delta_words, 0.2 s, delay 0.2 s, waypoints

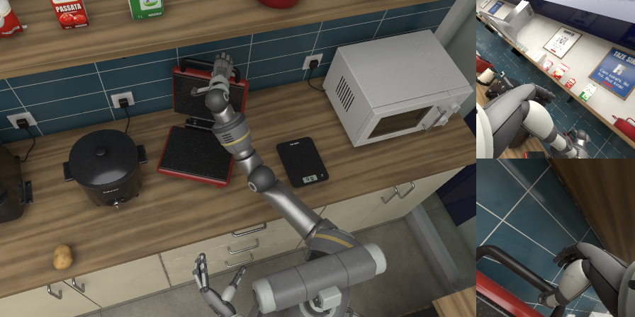R 11 1097 966, 1 73 68, 14 -67 72, 58, tips 13 4 104, 18 75 106, 3 74 105, -10 75 102, -24 77 91. L 32 923 229, 22 -1 98, 96 20 -21, 81, tips 13 10 103, 18 -89 104, 3 -89 105, -11 -90 102, -24 -88 86. Camera 1503, 6 88 48, 100 -7 0

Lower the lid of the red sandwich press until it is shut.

R right 1 down 14 away 13 tipaway 0 close 12t500508500i500493500m500493500r500493500l500493501 L right 0
